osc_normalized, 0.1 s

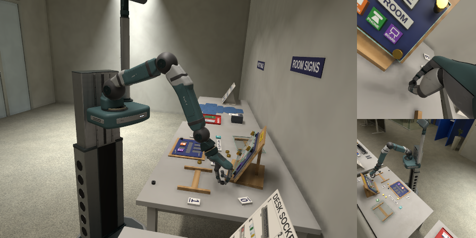R 658 137 43, 1 -1 -100, 98 22 1, 4, tips 15 33 124, 15 61 125, 7 44 69. Base. Camera 1064 -755 606, -58 76 -28, 79 62 5

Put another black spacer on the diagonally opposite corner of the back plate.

[-0.121, 0.079, 0.017, -0.005, -0.008, 0.043, 1.00, 0.000, 0.000, 0.000, 0.000, 0.000, 0.000, 0.000, 0.000, -0.011, 0.000, 0.000, 0.000]
